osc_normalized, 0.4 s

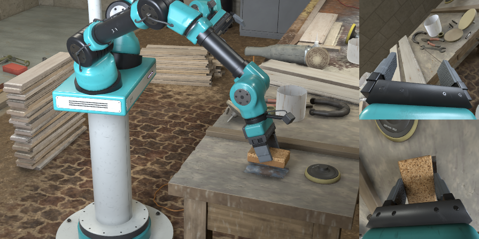R 706 -644 58, 37 -8 -93, -21 -98 0, 61. L 508 46 212, 77 -57 -28, -59 -49 -64, 94. Camera 777 -2198 846, -19 89 -41, 98 21 0

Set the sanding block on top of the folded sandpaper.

[-0.006, -0.030, -0.046, 0.000, 0.000, 0.000, 0.05, 0.000, 0.000, 0.000, 0.000, 0.000, 0.000, -1.00]
